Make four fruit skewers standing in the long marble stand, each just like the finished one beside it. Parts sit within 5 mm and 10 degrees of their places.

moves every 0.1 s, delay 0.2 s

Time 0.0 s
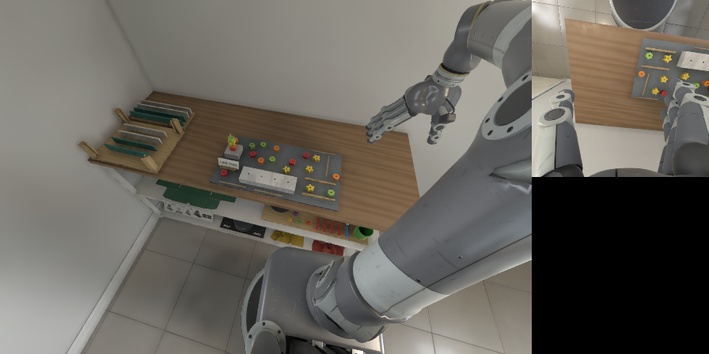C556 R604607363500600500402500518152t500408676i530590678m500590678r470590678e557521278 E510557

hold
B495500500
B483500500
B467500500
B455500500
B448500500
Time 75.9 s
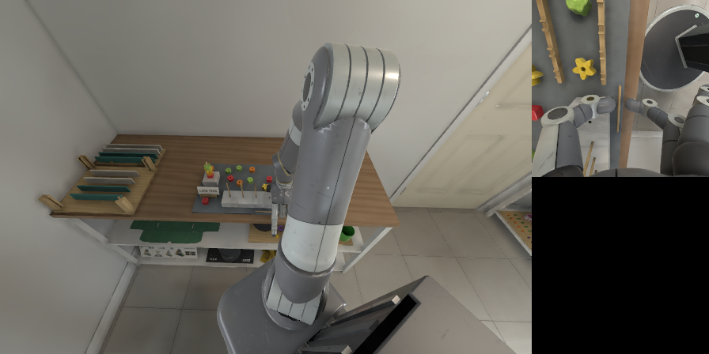C548 R516682368500600500495500400014t500480658i530624657m500517660r470625657e525529319 E467549

R500517500e510510516
R499513499e506507513
R500509500e504505509
Re502503504
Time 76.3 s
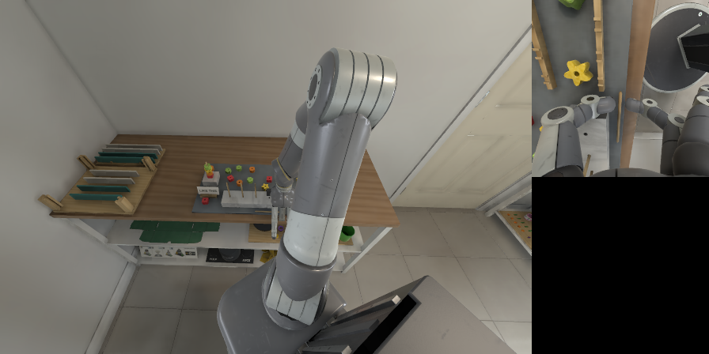C548 R516690368500600500495500400014t500480658i530624657m500517660r470625657e530533325 E467549

R500502499
hold
hold
hold
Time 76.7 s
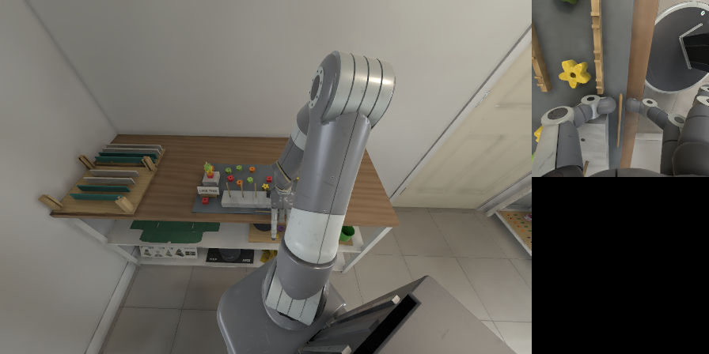C548 R516691369500600501495501400013t500481657i530624657m500517660r470625657e530533326 E467549

Rt500499502
Rt500504501m500495500
hold
Rm500495500
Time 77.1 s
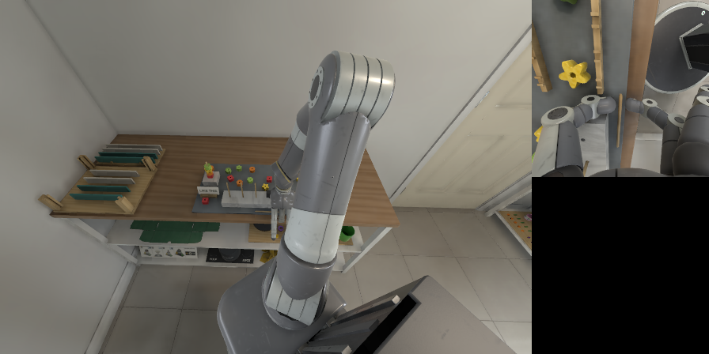C548 R516691369500600501495501400013t500481657i530624657m500517660r470625657e530533326 E467549

Rt500503501m500500499
Rt500503501
hold
Rt500503501
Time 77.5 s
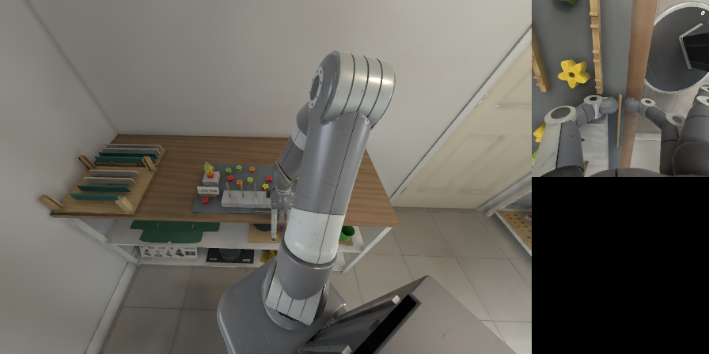C548 R516691368500600501495501400007t500485657i530624657m500516661r470625657e530533326 E467549

Rt500503501
hold
Rt500503501
hold
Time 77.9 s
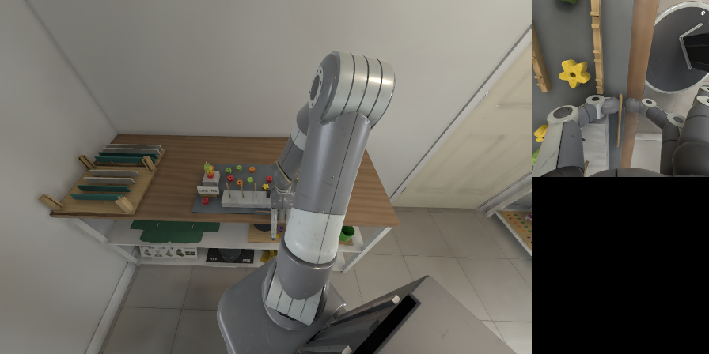C548 R516691369500600501495501400005t500488657i530624657m500516660r470625657e530533326 E467549

Rt500498500m500497498r500498501
Rt500499500i500495504m500495498r500493506
Ri500492507r500493506
R501498500i500492507m500495498r500492506
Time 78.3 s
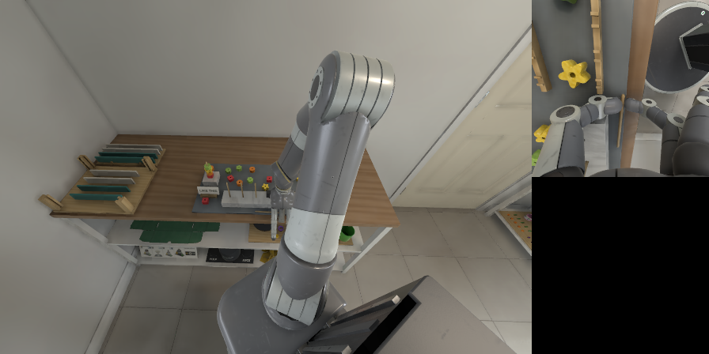C548 R516691369500600501495501400003t500490657i530624657m500516660r470624657e530533326 E467549

R501493500i500492506r500492506
R500485501i500494505r500492506
R500475500t500501500i500495503m500497499r500492505e506489477
R500471500i500495504r500492505e505488473
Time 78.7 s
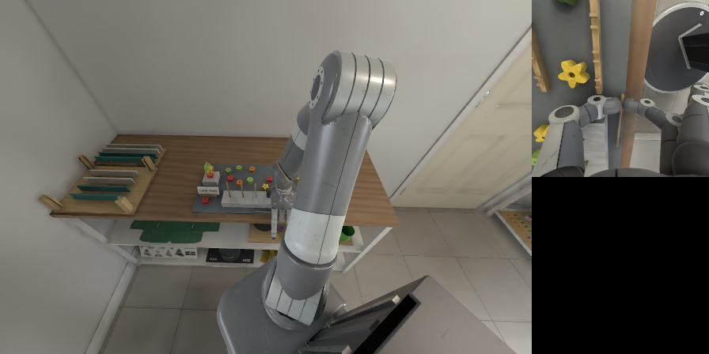C548 R516689368500600500495500400000t500489656i530614666m500512658r470614665e530532323 E467549

R501474500t500502501i500512490m500497502r500514489
R499476500i500514489
R499477500m500497501
R500477500t500501500i500505496m500498499e499493480
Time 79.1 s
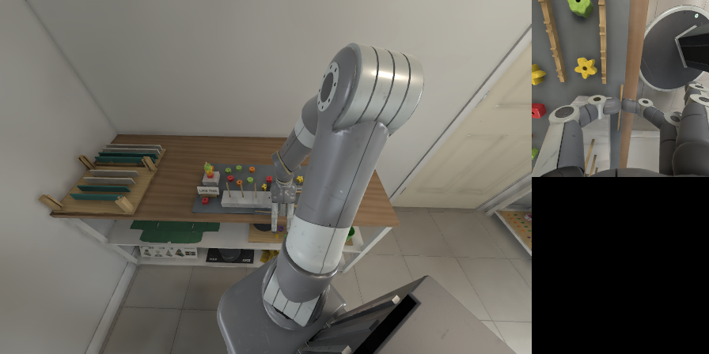C548 R516679368500600500495500400000t500490657i530612667m500511659r470609669e531528314 E467549

R500481500t500502499i500498501m500497498r500497503e505496484
R501491501i500495504r500493506
Ri500494505
R500500500i500493506r500496503
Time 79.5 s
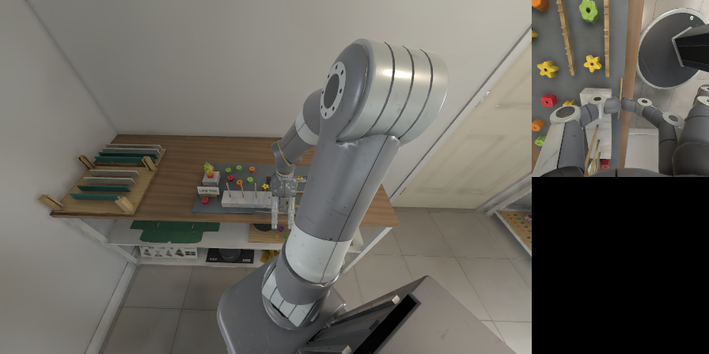C548 R516669368500600500495500400000t500490658i530623658m500510660r470624658e530525305 E467549

R500503499499500500500t500501499i500495504m500498499r500499500
R499509498498501500500t500496499i500501499m500502499r500504497
R499518499497502500500t500492500i500507494m500507500r500507494
R499524499496502500500t500491500i500509492m500507500r500507494
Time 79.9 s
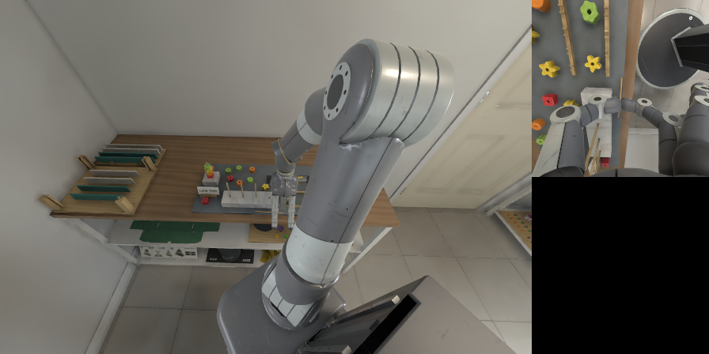C548 R516670368500600499495499400000t500490658i530615665m500510660r470617663e531526308 E467549

R500524499496501500500
R500519500497501500500m500503500r500505496
R500512500
Rr500504497
